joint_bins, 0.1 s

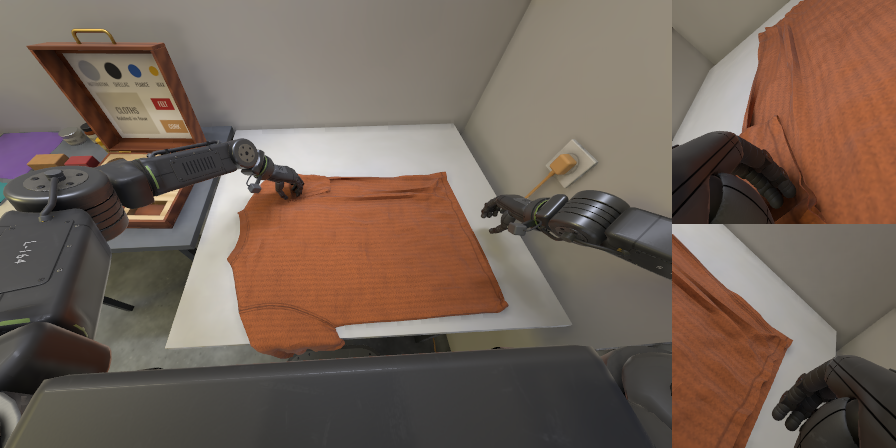R joints 74 99 -94 126 -131 39 -131, 417 -402 864, 7 0 -100, 100 -3 7, 31, tips 13 18 104, 18 60 105, 3 61 105, -10 63 102, -23 64 92. L joints 80 33 -103 71 116 -40 -46, 593 111 796, 0 0 -100, -37 93 0, 25, tips 13 -22 104, 18 -59 105, 3 -60 105, -10 -54 102, -24 -56 92. Torso joints 666. Base. Head -3 56. Camera 124 -5 1324, 56 -3 -83, -5 -100 0

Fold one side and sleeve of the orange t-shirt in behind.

129 117 132 120 128 136 132 99 128 128 128 128 128 128 128 128 128 128 128 128 128 128 128 128 128 128 128 128 128 128 79 128 128 128 128 128 128 128 128 128 128 128 128 128 128 128 128 128 128 128 128 128
